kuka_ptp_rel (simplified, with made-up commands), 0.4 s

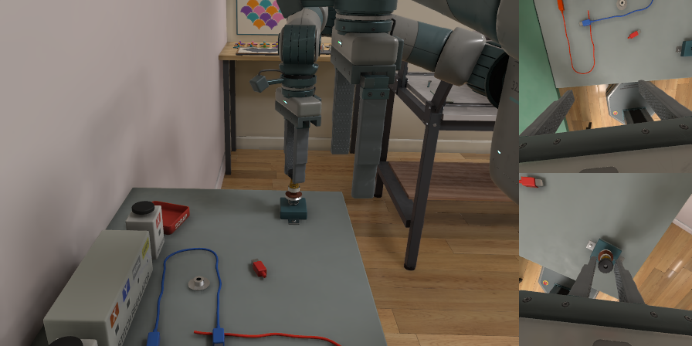R joints 107 32 -99 114 -78 84 -115, 527 -112 94, 0 0 -100, 27 -96 0, 36. L joints 118 46 -89 113 -63 101 -109, 495 223 253, 0 0 -100, 0 -100 0, 128. Torso joints 566. Camera 631 774 483, -3 -91 -40, -100 3 1

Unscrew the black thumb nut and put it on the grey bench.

R: PTP_REL {A1 2.88, A2 -0.38, A3 -3.63, A4 -0.02, A5 1.55, A6 -3.01, A7 46.05}
L: PTP_REL {A1 0.04, A2 -0.03, A3 0.03, A4 -0.08, A5 0.05, A6 0.06, A7 -0.02}
